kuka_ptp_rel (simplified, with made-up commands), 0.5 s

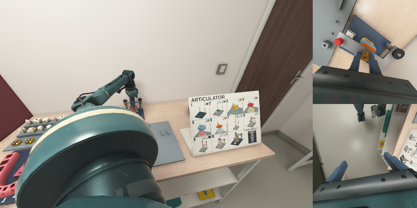R joints 137 36 -105 99 -51 98 -119, 389 -149 372, 0 0 -100, 0 100 0, 110. L joints -39 72 57 72 71 -101 -32, 244 706 113, 0 0 -100, -2 100 0, 25. Torso joints 423. Base. Head 60 32. Camera 74 76 512, 42 73 -53, 86 -50 0

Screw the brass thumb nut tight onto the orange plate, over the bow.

R: PTP_REL {A1 -0.04, A2 0.05, A3 -0.02, A4 0.10, A5 -0.05, A6 -0.07, A7 0.03}
L: PTP_REL {A1 -3.27, A2 0.72, A3 1.45, A4 -0.21, A5 2.09, A6 1.06, A7 -56.24}
L: GRIP(14.7)
